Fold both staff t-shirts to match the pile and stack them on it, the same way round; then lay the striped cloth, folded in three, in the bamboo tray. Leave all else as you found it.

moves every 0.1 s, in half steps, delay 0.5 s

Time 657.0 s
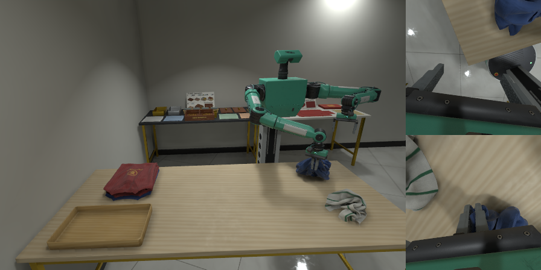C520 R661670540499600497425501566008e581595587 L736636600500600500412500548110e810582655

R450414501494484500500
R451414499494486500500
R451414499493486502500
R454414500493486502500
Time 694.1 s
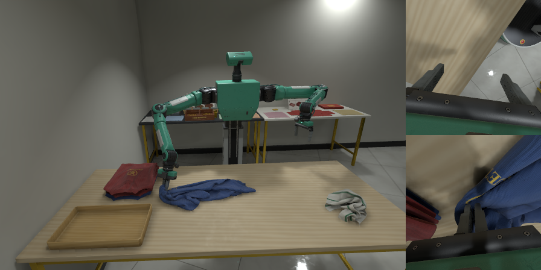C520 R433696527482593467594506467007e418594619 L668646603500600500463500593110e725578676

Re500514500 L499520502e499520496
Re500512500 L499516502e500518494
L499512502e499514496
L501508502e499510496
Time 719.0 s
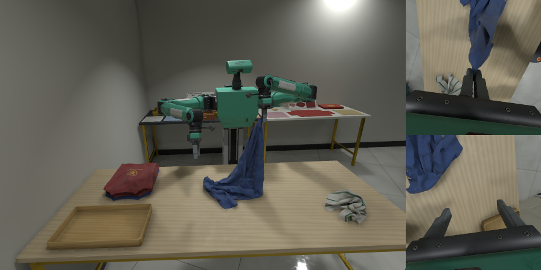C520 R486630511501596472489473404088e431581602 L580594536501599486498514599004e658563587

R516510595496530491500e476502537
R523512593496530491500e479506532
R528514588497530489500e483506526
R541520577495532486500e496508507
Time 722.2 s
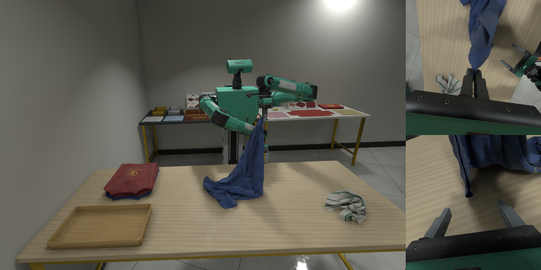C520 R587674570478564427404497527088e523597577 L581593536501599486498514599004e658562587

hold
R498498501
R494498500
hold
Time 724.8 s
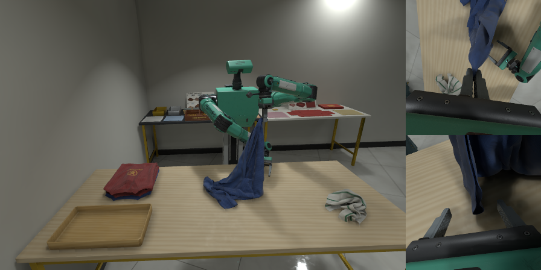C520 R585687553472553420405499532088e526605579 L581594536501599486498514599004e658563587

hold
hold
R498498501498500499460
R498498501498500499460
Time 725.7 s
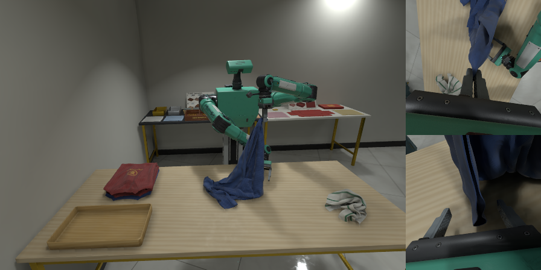C520 R583691545473553420405500532088e524606578 L581594536501599486498514599004e658563587

hold
R499498504500500500466
hold
hold
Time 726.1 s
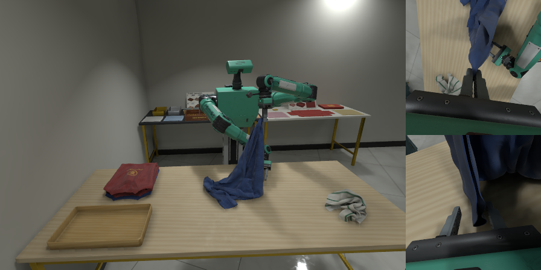C520 R583690545473553420405500532048e524606578 L581594536501599486498514599004e658563587

R498498501
hold
hold
hold
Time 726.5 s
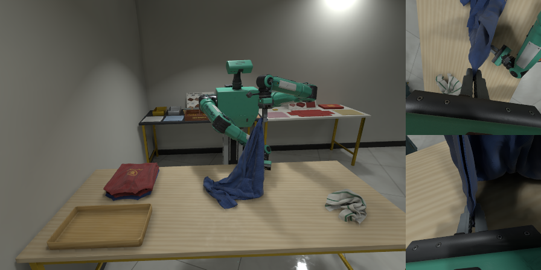C520 R583690545472553420405499532006e524606578 L581594536501599486498514599004e658563587

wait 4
R472470503508492502500e470460488 L517486507498508499500
R446442502513486506500 L537472508497516497500
R432426500517484507500 L547464511495522497500e539476523
R433428503519484507500 L547464511495522495500e540464529
R433428503519482507500 L547466511497522495500e536474526
R435428503518482509500 L547468509497522495500e534490521
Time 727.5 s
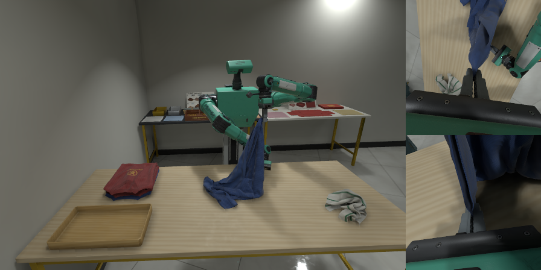C520 R583690545472553420405499532003e524606578 L581594536501599486498514599004e658563587

R437424502516482509500 L544470508497522497500e532496519
R444422501516482509500 L541474509495522497500
R446418502517482507500 L539476510495522495500
R446416502517482507500 L536478512495522495500
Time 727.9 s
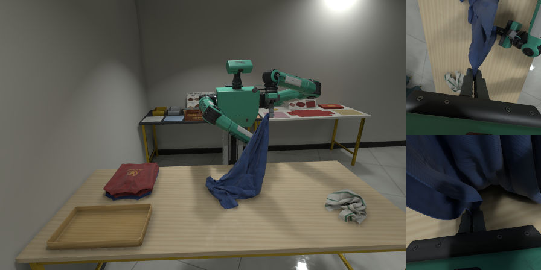C520 R569676546479562424402491519003e509589575 L591587537501598483514517598004e666558592

R446418502517482507500 L536480512497520495500
R448418501516482509500e422432543 L537480510497522495500
R454416500516482509500e427434547 L535482509496522493500
R458412501514482508500e433442548 L532486511496522493500
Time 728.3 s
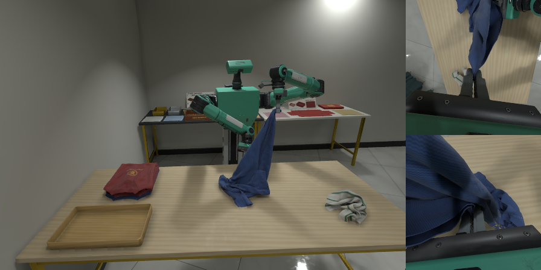C520 R558663546485569429401485506003e490573577 L599582538501598480528519594004e673557596

R463410500515480506500e437452549 L528488512495520495500
R463408500515480506500e441458550 L524492511495520495500
R465408501515480506500e448464548 L522494510495522495500
R465406501515482506500e453470545 L522494510498522493500
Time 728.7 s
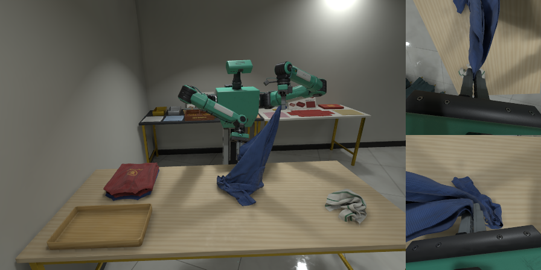C520 R546644545490577437403479489003e472558584 L608578540501597477545520587004e679557600

R467408499515482506500e460476541 L522494512498522493500
R471406500512480507500e467480537 L520496512496522493500
R475406500512480507500e475482533 L515498512495522495500
R477404500513480506500e483484526 L513500512495520495500
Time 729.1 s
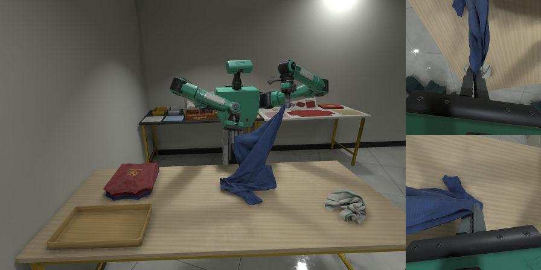C520 R538625545495583445406476474003e458547595 L614576542501596473558521578004e684557604

R479404501513480506500e488484522 L511502511496520493500
R477402500513480506500e493484517 L511502511496520493500
R479404501513480506500e501484513 L511504513496522493500
R481412501513480506500e504486509 L511502511498520493500
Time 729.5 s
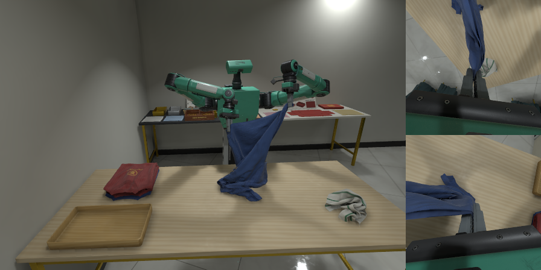C520 R532606545498588453412475459003e449541604 L618576544501596470571520568004e688558607

R487442503 L506502508499512496500
hold
R498498501500500500500 L499498502
hold
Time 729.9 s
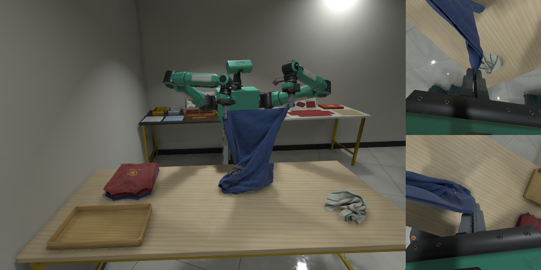C520 R527587544500592462420477445003e446537610 L621576546501594467581518556004e692560609

hold
hold
L499498504
R499498504 L497498503
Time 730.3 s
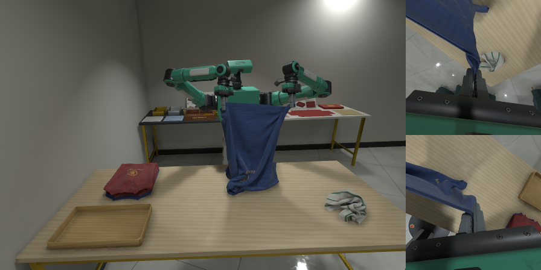C520 R525577544501594466425478438003e446535612 L622577547501594466585517549004e693561611

hold
hold
hold
hold
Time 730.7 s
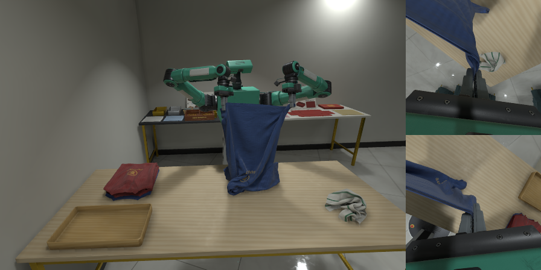C520 R525577544501594466425478438003e446535612 L622577547501594466585517549004e693561611

hold
hold
hold
hold
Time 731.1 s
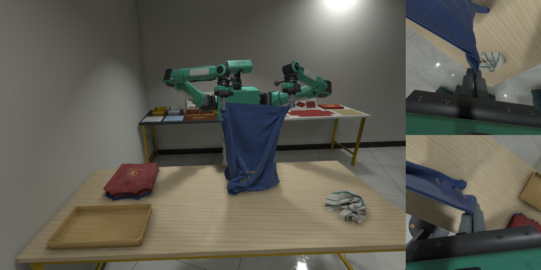C520 R525577544501594466425478438003e446535612 L622577547501594466585517549004e693561611

hold
hold
hold
hold
hold
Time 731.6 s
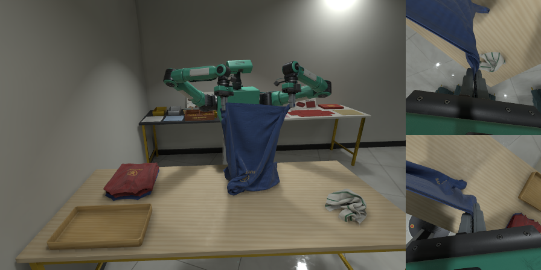C520 R525577544501594466425478438003e446535612 L622577547501594466585517549004e693561611

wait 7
R499496504 L499494502
R499488504e503490497 L499486502e498488499
R499476504e503478497 L499476504498502499500e500476500
R499464504e503466495 L499466504e500466500
R499456504e503460495 L501456504e499460498
R499446502e505456495 L499446502e495454497
R499446502e505458495 L499446502e495454497
R499448502e505458497 L499448504e495456497
R499456504e503460497 L499456504e497460495
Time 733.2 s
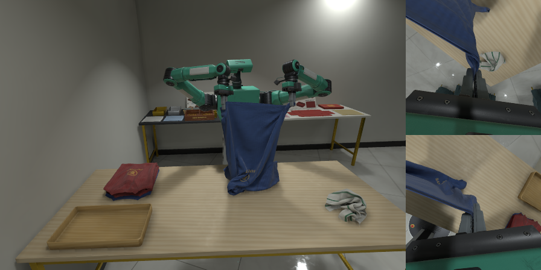C520 R525576544501594466425478438003e446533612 L622575546501594466585517549004e693558611

R499458504e503460495 L499458504e497460495
R499456504e503460495 L499456504e497458497
R499456502e503460495 L499456504e497458497
R499454504e503460495 L499456502e497458497
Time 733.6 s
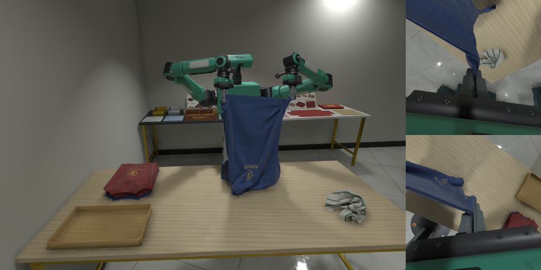C520 R525565544501594466425478438003e446524612 L622564546501594466586517549004e693549611

R499456504e503460495 L499458502e497460495
R499456504e503458497 L501454504e497458497
R499458502e503460495 L499456504e497458497
R499454502e503460495 L499454504e497458497
